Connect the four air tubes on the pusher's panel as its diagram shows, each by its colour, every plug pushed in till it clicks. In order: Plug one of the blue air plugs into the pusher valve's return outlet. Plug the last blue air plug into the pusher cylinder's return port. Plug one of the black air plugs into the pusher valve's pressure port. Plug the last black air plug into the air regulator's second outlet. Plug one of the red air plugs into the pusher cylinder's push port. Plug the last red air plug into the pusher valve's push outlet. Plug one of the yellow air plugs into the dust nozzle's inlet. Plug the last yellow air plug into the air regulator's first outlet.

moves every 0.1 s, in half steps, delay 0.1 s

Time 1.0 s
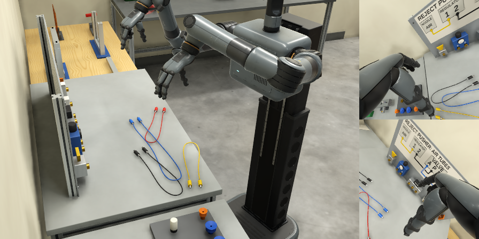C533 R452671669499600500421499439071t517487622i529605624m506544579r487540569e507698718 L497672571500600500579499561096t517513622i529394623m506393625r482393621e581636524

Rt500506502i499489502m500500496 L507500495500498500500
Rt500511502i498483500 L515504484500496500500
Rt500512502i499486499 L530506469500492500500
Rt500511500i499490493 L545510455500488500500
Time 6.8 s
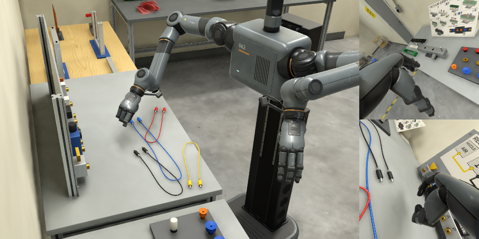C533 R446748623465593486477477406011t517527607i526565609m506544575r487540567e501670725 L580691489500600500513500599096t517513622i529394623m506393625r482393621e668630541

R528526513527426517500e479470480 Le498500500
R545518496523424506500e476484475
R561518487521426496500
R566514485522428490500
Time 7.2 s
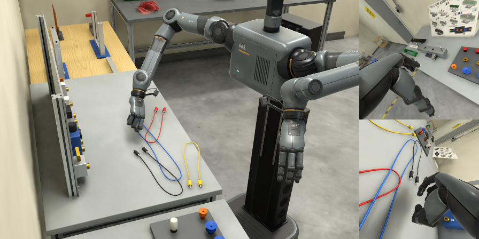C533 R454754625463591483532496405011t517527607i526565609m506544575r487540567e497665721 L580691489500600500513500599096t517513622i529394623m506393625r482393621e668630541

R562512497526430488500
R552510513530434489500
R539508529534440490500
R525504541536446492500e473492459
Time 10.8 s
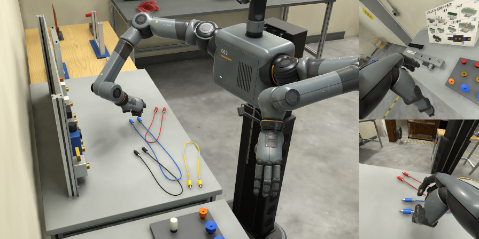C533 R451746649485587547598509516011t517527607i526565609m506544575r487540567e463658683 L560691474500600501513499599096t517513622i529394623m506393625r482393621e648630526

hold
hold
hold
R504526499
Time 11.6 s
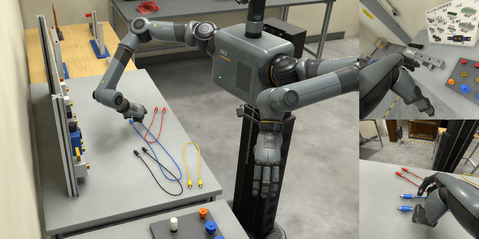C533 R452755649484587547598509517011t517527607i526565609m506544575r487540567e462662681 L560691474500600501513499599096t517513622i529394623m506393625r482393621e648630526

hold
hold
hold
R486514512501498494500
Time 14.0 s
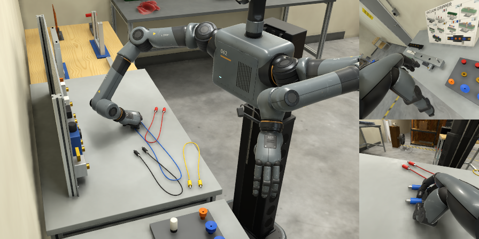C533 R448766654491586550598500519002t517532608i525557609m506544573r487540565e462671676 L560691474500600501513499599096t517513622i529394623m506393625r482393621e648630526

R500478500t501507497i499493496m500500497r500500497
R500470500i499493497m500500497r500500497
R500466500m500500497r500500497
R500466500m500500497r500500497
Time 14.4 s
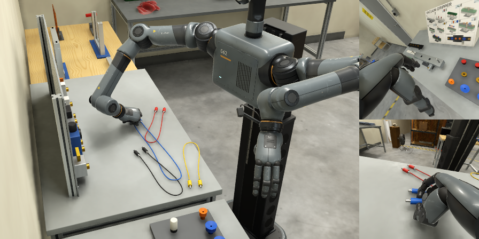C533 R448761654490586550598500519001t517532607i525556609m506544570r487540561e462668678 L560691474500600501513499599096t517513622i529394623m506393625r482393621e648630526

R500472500
R500484500t502506497m500500497r500501497
hold
Rm500500497
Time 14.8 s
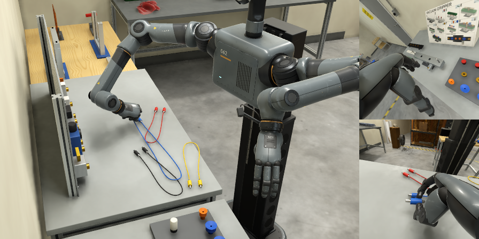C533 R448756654491586550598500519002t517532607i525556609m506544566r487541558e462665680 L560691474500600501513499599096t517513622i529394623m506393625r482393621e648630526

Rm500501498r500501499
R498496498500496500500
R490480490498482502500
R479464482493466503500
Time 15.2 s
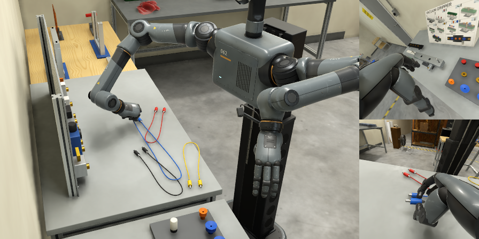C533 R447756654489586549598500522002t517532607i525556609m506545564r487542557e462665680 L560691474500600501513499599096t517513622i529394623m506393625r482393621e648630526

R470452474491452505500
R467448468489444504500
R462456465489442502500t501507497m500500499r500501500
R456470464490442500500
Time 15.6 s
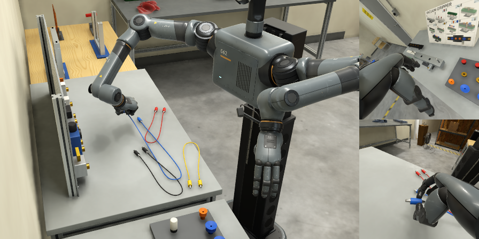C533 R440746647471589535583505555002t517532607i525556609m506545564r487542557e462658679 L560691474500600501513499599096t517513622i529394623m506393625r482393621e648630526

R450488461490442500500e495478481
R447502458490442500500e495484481
R445512456488442498500
R444520460489442496500t502509496i499492495
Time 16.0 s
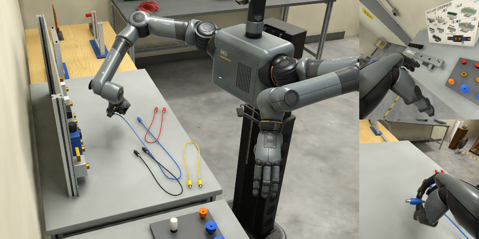C533 R429744638461591513552510585002t516532607i525556609m506545563r486543557e461654676 L560691474500600501513499599096t517513622i529394623m506393625r482393621e648630526

R443530468491442496500t502511496i499490494
R439534475491446496500t502512495i499489493
R440534481491452496500t503514494i499488492
R446526484492464497500t503515493i499486491
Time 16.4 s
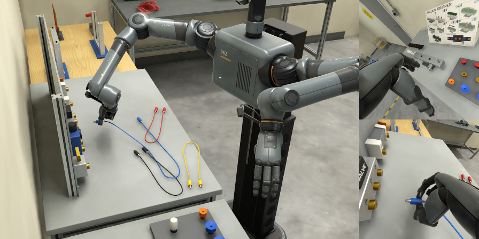C533 R416750630464593491514515598002t516532607i525556609m506545563r486543557e460655674 L560691474500600501513499599096t517513622i529394623m506393625r482393621e648630526

R459514489
R475506492500496500500
R489500496t503513493i499487491
Rt502509496i499491494r500500499
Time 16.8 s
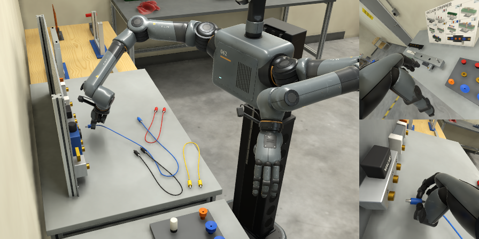C533 R408753627467593485502517599001t516532607i525556609m506545563r486543557e460657672 L560691474500600501513499599096t517513622i529394623m506393625r482393621e648630526

Rt502506498i499494496
hold
R495502503t502508497i499492495
R485502505
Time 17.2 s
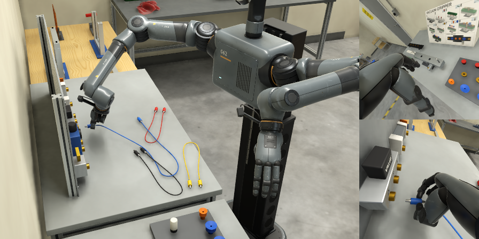C533 R408753628467593485503517599002t516532608i525556609m506545563r486543556e460657672 L560691474500600501513499599096t517513622i529394623m506393625r482393621e648630526

R477502506
R475500502
R482500499
R490498498
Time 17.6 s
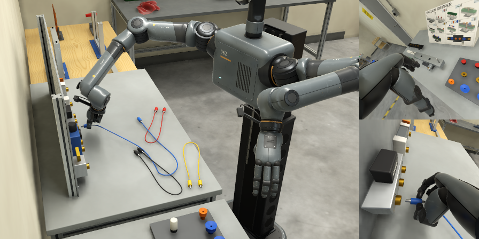C533 R403753628467593485503517599002t516532607i525556609m506545563r486543556e459658671 L560691474500600501513499599096t517513622i529394623m506393625r482393621e648630526

hold
hold
hold
hold
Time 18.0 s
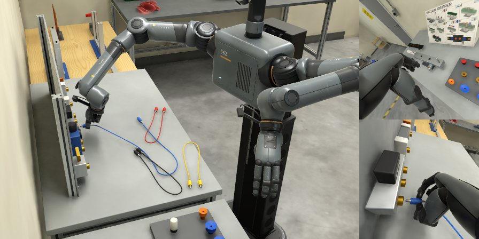C533 R403753628467593485503517599002t516532607i525556609m506545563r486543556e459659670 L560691474500600501513499599096t517513622i529394623m506393625r482393621e648630526

R500500500
hold
R498500498
R494500497
R492500497
R492500497
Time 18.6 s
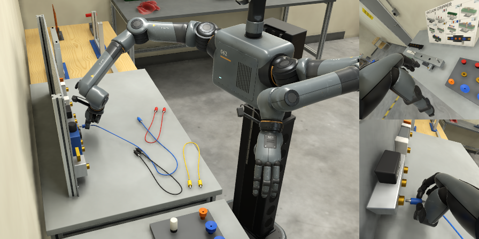C533 R402753628467593485503517599002t516532607i525556609m506545563r486543556e459659670 L560691474500600501513499599096t517513622i529394623m506393625r482393621e648630526

R494500497
R496500499
hold
Rt503509496i499490494
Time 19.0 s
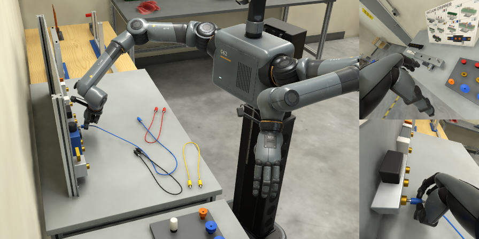C533 R401753627467593485503517599002t516532607i525556609m506545563r486543556e459659669 L560691474500600501513499599096t517513622i529394623m506393625r482393621e648630526

Rt504511495i499488492
Rt504514493i499486490r500500501
R494498497t505516492i499484489
R489498494t505518490i499483487
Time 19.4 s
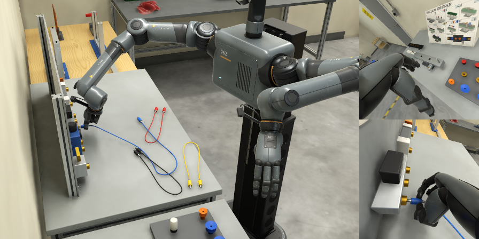C533 R401753627467593485503517599001t516532607i525556609m506545563r486543556e459659669 L560691474500600501513499599096t517513622i529394623m506393625r482393621e648630526

R485498491t505519490i499482486
R481498491
R478498488
R476498488
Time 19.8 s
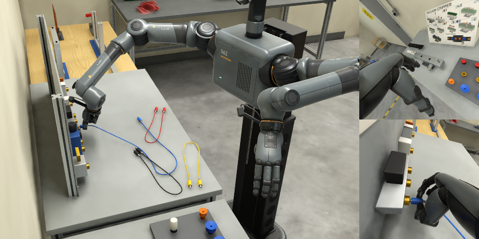C533 R399753626467593485503517599000t514534607i525556609m506545563r486543557e459660667 L560691474500600501513499599096t517513622i529394623m506393625r482393621e648630526

R480498488
R488498490498498502500
R493498493
R500500498 L498502498
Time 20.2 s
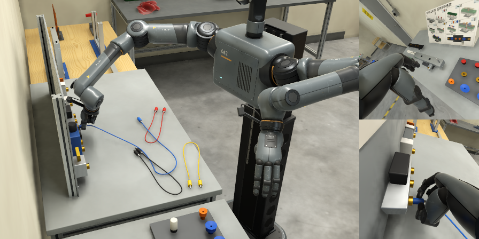C533 R398753626467593485503517599000t513534606i525556609m506545563r486543557e459661666 L560691474500600501513499599096t517513622i529394623m506393625r482393621e648630526

R502500498 L498502498
R504500501
R504500501 L498500500
R504500501
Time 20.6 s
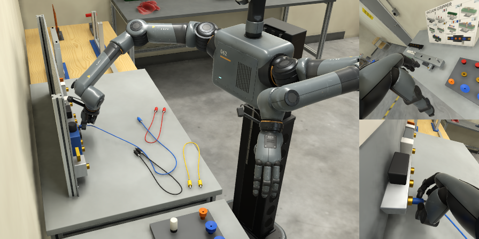C533 R398753626466593484502518598000t514534606i525556609m506545563r486543557e459660667 L560691474500600501513499599096t517513622i529394623m506393625r482393621e648630526

Rt508517492
hold
Rt506513494i499485490
R502500500t502505498i500495497
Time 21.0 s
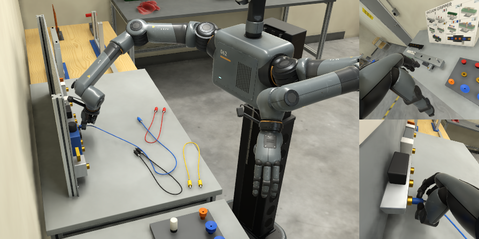C533 R398753626467593484502518598000t514534607i525556609m506545563r486543557e459660667 L560691474500600501513499599096t517513622i529394623m506393625r482393621e648630526

R500500500t499500500i500501500
Rt499499500
R502496500500502500500t500498500i500502500
R513472506502510500500t500497500i500502500
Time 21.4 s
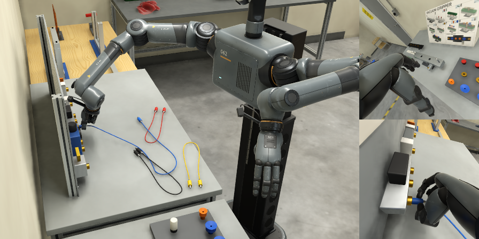C533 R398753626467593484502518598002t513533607i525557609m506545563r486543557e459660667 L560691474500600501513499599096t517513622i529394623m506393625r482393621e648630526

R530448513502522502500t501494500i501507499m500500502r500499501
R563440523503538505500t502495500i501507500m500500506r500499505
R592448533505554505500t503497501m500498507r500497507
R607462537507562505500m500499508r500498507
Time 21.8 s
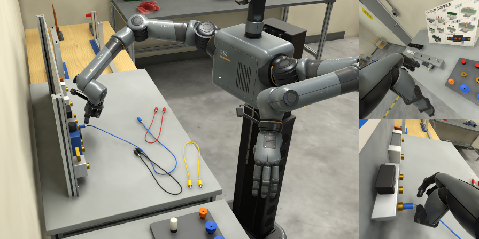C533 R405744629463592491518516597010t514528607i525563609m506545565r487542558e460655672 L560691474500600501513499599096t517513622i529394623m506393625r482393621e648630526

R615480541508564503500m500500506r500499505e508488526
R617492541509564504500r500500503e508490524
R614502543510564502500m500500502
R611514540510564500500r500500501
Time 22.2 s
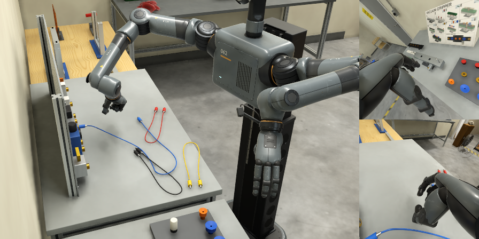C533 R429739638459590514558514580011t517527608i526565609m506544573r487540566e462651678 L560691474500600501513499599096t517513622i529394623m506393625r482393621e648630526

R607530539510566500500m500500501
R595554535511566498500
R582572531509562497500
R561568523507550497500
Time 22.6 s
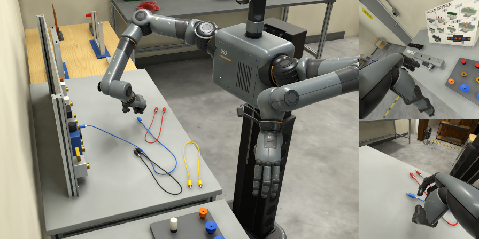C533 R452745647471588537589510545011t517527608i526565609m506544575r487540566e463655683 L560691474500600501513499599096t517513622i529394623m506393625r482393621e648630526

R542552516505536497500
R523530508502520498500
hold
hold
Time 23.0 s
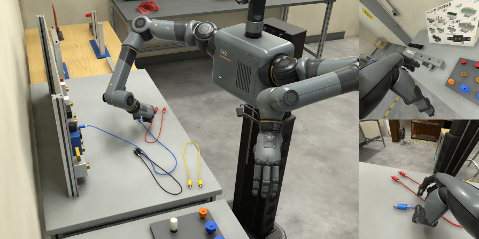C533 R462756651483587547598508520011t517527608i526565609m506544575r487540566e464662684 L560691474500600501513499599096t517513622i529394623m506393625r482393621e648630526

Rt501500500
R497502504
R489514518
R480528535
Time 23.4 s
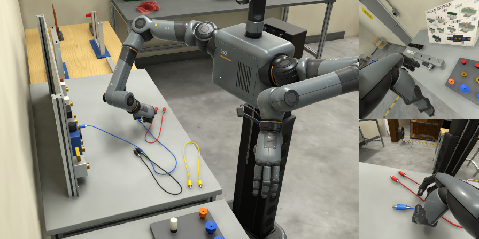C533 R462756651484587547598508519011t517527608i526565609m506544575r487540566e464662684 L560691474500600501513499599096t517513622i529394623m506393625r482393621e648630526

R477536539498500500500
R480538531
R489532518
R497524506500500502500
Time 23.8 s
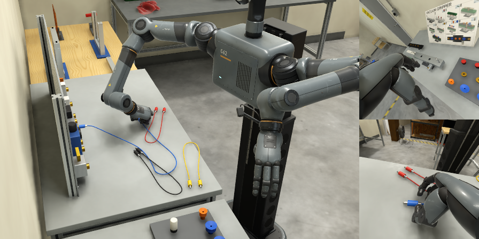C533 R458764658484587546598508519011t518527608i526565609m506544575r487540566e464664686 L560691474500600501513499599096t517513622i529394623m506393625r482393621e648630526

R500512500
R502504500
hold
hold
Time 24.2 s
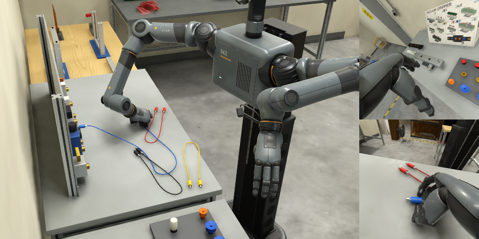C533 R457767659483587546598509519011t518527608i526565609m506544575r487540566e464666685 L560691474500600501513499599096t517513622i529394623m506393625r482393621e648630526

hold
hold
R500502500t500505500i500495500
R500504500
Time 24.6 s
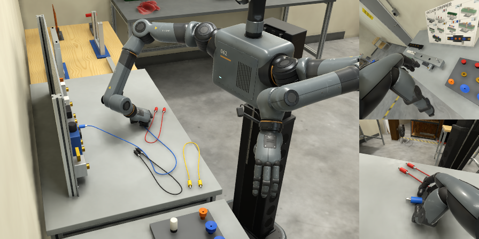C533 R457767659483587546598509519011t518527608i526565609m506544575r487540566e464666685 L560691474500600501513499599096t517513622i529394623m506393625r482393621e648630526

R500504500i500495500
Ri499495500
Ri499495500 L500500500
Rt499497500i500499499
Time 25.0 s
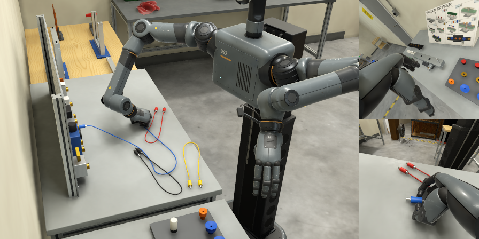C533 R457767659483587546598509519004t518531608i525560609m506544575r487540566e464666685 L560691474500600501513499599096t517513622i529394623m506393625r482393621e648630526

R500500500t500504498i500494496m500500499r500500499
R500496500t501511495i499488493m500500497r500500497
R500488500t501513495i499487493
R500480500t501508497i499492496m500500497r500500497
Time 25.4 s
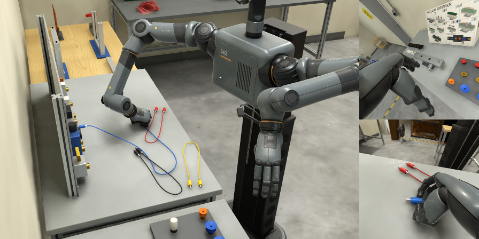C533 R457767659483587546598509519002t517531607i525557608m506544574r487540565e464666685 L560691474500600501513499599096t517513622i529394623m506393625r482393621e648630526

R500472500t501506498i499494498m500500497r500500497
R500468500m500500497
R500466500m500500497r500500497
R498468500m500500497r500500497
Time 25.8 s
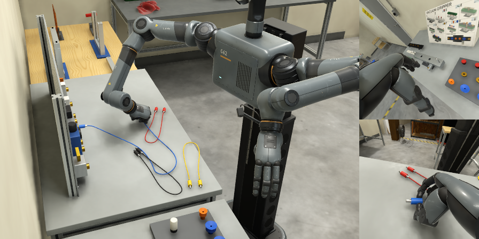C533 R457761659483587546598509519002t516532607i525556609m506544570r487540562e465662687 L560691474500600501513499599096t517513622i529394623m506393625r482393621e648630526

R500480502
R500492500m500500497r500501498
hold
R500500500
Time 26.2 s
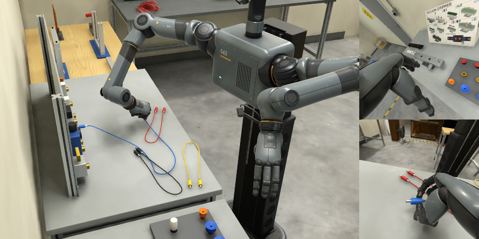C533 R457757659483587546598509519002t516532607i525556609m506544567r487541559e466660689 L560691474500600501513499599096t517513622i529394623m506393625r482393621e648630526

Rm500501498r500501499
R495494505500496500500
R480476519500488498500e503478505
R463456534501476496500
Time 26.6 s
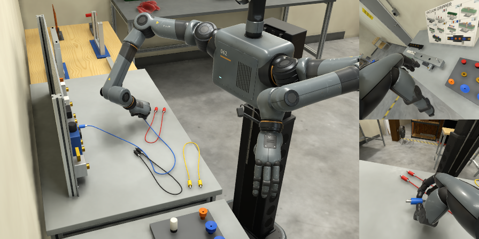C533 R457756660483587546598509520002t516532607i525556609m506545564r487542557e466660689 L560691474500600501513499599096t517513622i529394623m506393625r482393621e648630526

R446442551501466496500
R432442563501460496500t502508497i499493496r500501499
R422456572501458494500t502509496i499491495
R417476577503456494500t502511496i499490494
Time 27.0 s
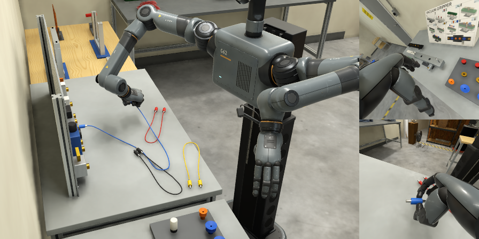C533 R446745670475588541591506542002t516532607i525556609m506545564r487542557e469651694 L560691474500600501513499599096t517513622i529394623m506393625r482393621e648630526

R413494580505456497500t503512495i499488493
R413504580505458497500t503514494i499487492
R413508580505458497500t504515493i499487491
R415508580503458496500
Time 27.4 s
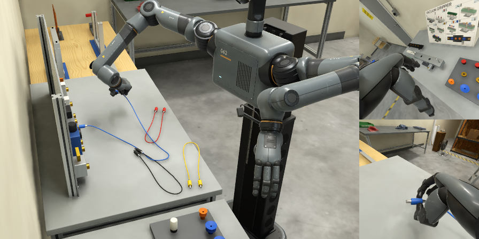C533 R427743686468589533573501568002t515532607i525555609m506545564r486543556e472649698 L560691474500600501513499599096t517513622i529394623m506393625r482393621e648630526

R414510582502458498500i499487492
R412510582504458499500
R413510580504458499500
R411512576504458499500
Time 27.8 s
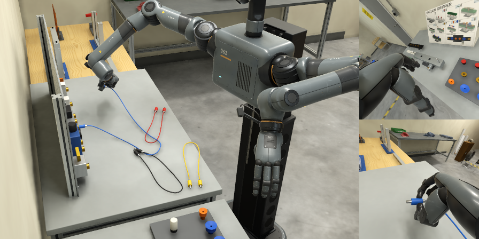C533 R408744704461589524549498587001t515533607i525555608m506545564r486543556e473649700 L560691474500600501513499599096t517513622i529394623m506393625r482393621e648630526

R408522563504456499500e488518486
R407532542504456499500
R415538509504462501500
R431538490504474501500
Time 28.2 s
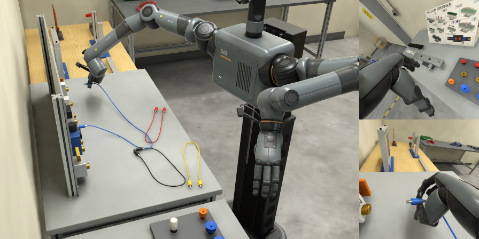C533 R388749717457589514520494598001t515533607i525555609m506545564r486543556e471654697 L560691474500600501513499599096t517513622i529394623m506393625r482393621e648630526

R450522483502486502500
R468508486
R487502494t505514494
Rt504509496i499491495m500500499
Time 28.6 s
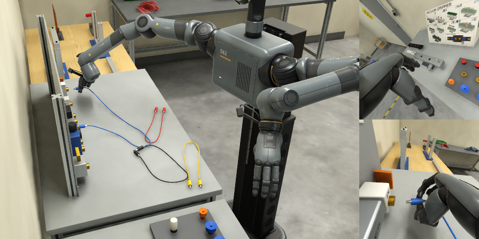C533 R377754714456589510507492599001t515533607i525555609m506545564r486543556e467662691 L560691474500600501513499599096t517513622i529394623m506393625r482393621e648630526

Rt504506498i500495497
hold
hold
hold
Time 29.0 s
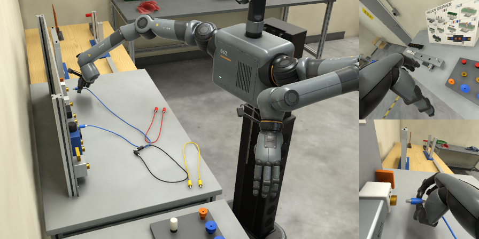C533 R376754714455589510507492599002t517532607i525556609m506545563r486543556e466662690 L560691474500600501513499599096t517513622i529394623m506393625r482393621e648630526

hold
R492496499t502508496i500493496m500500501
R483496495t502509496i499492496
R481498493t502510496i499490495
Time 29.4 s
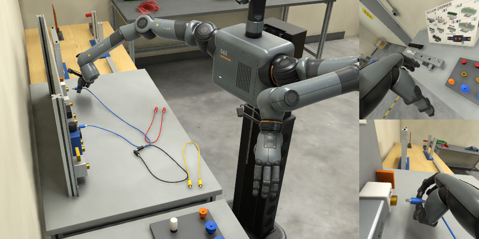C533 R376754714455589510507492599002t517532608i525556609m506545563r486543556e466662690 L560691474500600501513499599096t517513622i529394623m506393625r482393621e648630526

R485498495
R490498498i499491495
hold
hold
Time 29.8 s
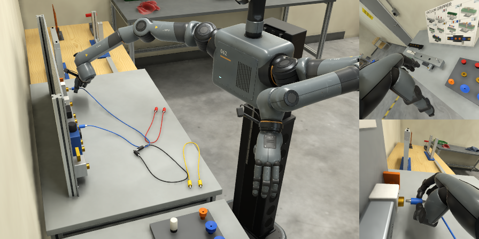C533 R372753713456589510507492599002t516532607i525555609m506545564r486543556e465665687 L560691474500600501513499599096t517513622i529394623m506393625r482393621e648630526

hold
hold
hold
hold
R500500498
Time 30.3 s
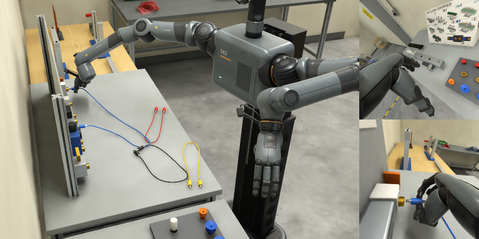C533 R372753713455589510507492599002t516532608i525555609m506545564r486543556e465665687 L560691474500600501513499599096t517513622i529394623m506393625r482393621e648630526

R499500496
R497500495
R494498497
R494500497
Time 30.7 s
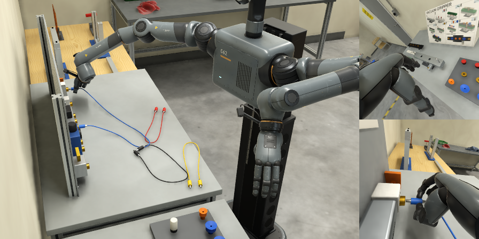C533 R372753712455589510507492599002t516532608i525555609m506545564r486543556e465665687 L560691474500600501513499599096t517513622i529394623m506393625r482393621e648630526

R494500497
R496500499
hold
Rt503513494i499489494
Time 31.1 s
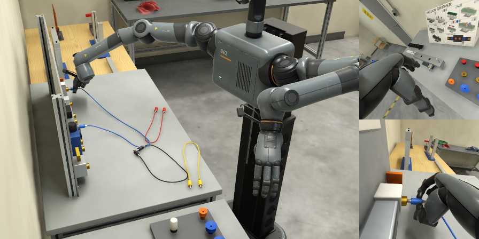C533 R371753712455589510507492599002t516532607i525555609m506545564r486543556e465666686 L560691474500600501513499599096t517513622i529394623m506393625r482393621e648630526

Rt503512495i499490495
R498500500t504514493i499488493
R494500497t503510496i499491495m500500499
R491500494t503512495i499489494
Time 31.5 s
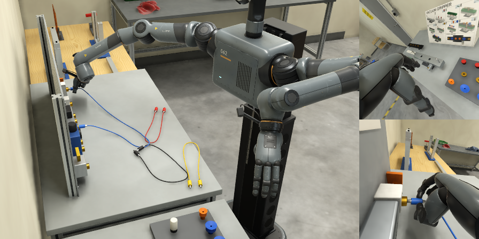C533 R371753712455589510507492599001t516533607i525556609m506545564r486543556e464666686 L560691474500600501513499599096t517513622i529394623m506393625r482393621e648630526

R485500491t504514494i499487493
R482500489t505516492i499486491
R480502486t506517491i499484489
R476502484t507518490i499482487
